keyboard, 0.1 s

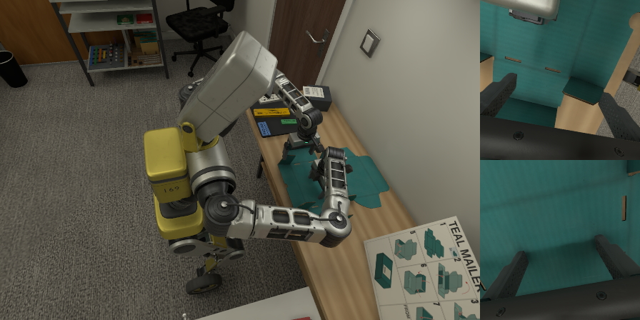R 377 904 538, 1 100 0, 25 0 -97, 90. L 301 842 654, 2 100 1, -97 2 -25, 110. Base. Camera 919, 6 81 59, 100 -7 0

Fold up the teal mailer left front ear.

L> d11 r1 w3 l1 x1
